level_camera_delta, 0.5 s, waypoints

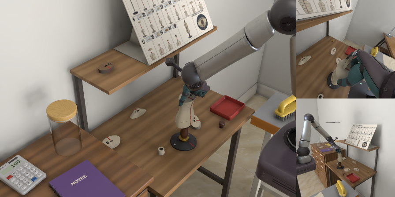R 147 835 1128, -25 95 19, 60 0 80, 49, tips 15 3 125, 15 91 125, 7 45 63, -11 43 56, -22 42 50. Base. Camera 1070, 0 60 80, 100 0 0

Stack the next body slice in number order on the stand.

R503494499500498500507t501494500i500506500m500500500r501499500l500500500 B500500500
